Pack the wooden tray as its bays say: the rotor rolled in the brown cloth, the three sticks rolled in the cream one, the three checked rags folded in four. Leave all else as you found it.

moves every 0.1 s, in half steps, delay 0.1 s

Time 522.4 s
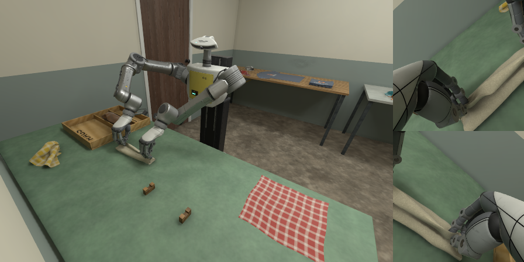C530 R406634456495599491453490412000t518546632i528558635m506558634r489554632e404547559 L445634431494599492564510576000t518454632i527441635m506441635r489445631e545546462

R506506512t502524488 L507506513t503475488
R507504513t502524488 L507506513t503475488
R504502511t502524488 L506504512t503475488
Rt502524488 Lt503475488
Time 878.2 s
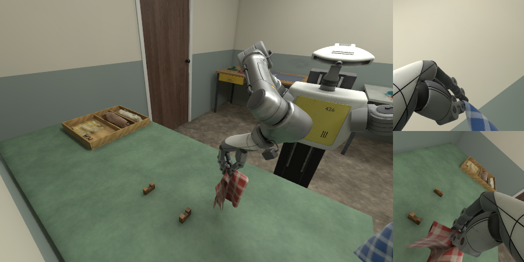C530 R530592357498600503419497559000t519550632i525562636m506559634r489555632e555520425 L616541298441564452550577540000t519448631i527439636m506449632r489447631e744555335

Rt502522489 Lt502479489
Rt502522489 Lt502479489
Rt502522489 Lt502479489
Rt502522489 Lt502479489
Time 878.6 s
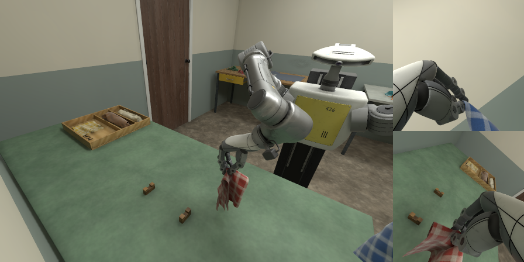C530 R530592357498600503419497559000t519550632i525562636m506559634r489555632e555520425 L616541298440564452550577540000t519448631i527439636m506449632r489447631e744555335

Rt502522489 Lt502479489
Rt502522489 Lt502479489
Rt502522489 Lt502479489
Rt502522489 Lt502479489
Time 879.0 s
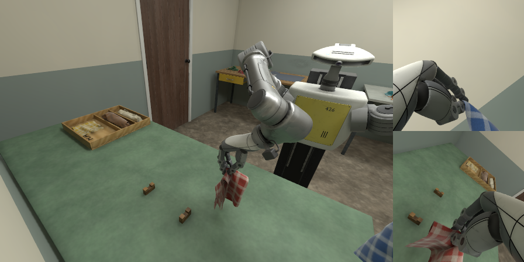C530 R530592357498600503419497559000t519550632i525562636m506559634r489555632e555520425 L616541298440564452550577540000t519448631i527439636m506449632r489447631e743555335

Rt502522489 Lt502479489
Rt502522489 Lt502479489
Rt502522489 Lt502479489
Rt502522489 Lt502479489
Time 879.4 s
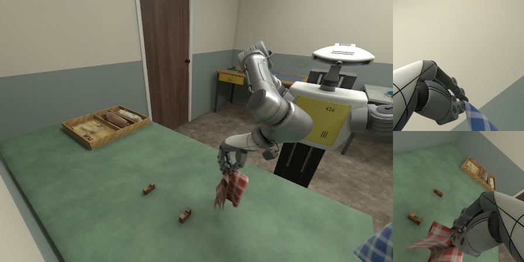C530 R530592357498600503419497559000t519550632i525562636m506559634r489555632e555520425 L616541298440564452550577540000t519448631i527439636m506449632r489447631e744555335

Rt502522489 Lt502479489
Rt502522489 Lt502479489
Rt502522489 Lt502479489
Rt502522489 Lt502479489
